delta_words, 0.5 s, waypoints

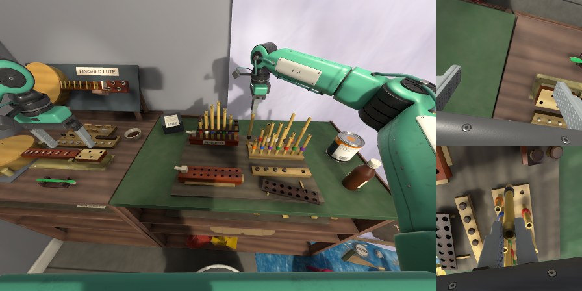R 158 340 577, 0 100 1, 4 -1 100, 14. L -468 323 340, 0 100 0, -100 0 -1, 110. Base. Camera 1523, 0 70 72, 100 0 0

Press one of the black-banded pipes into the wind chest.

R left 141 up 25 near 133 tipaway 0 close 14 L right 0 tipaway 0 B500500500
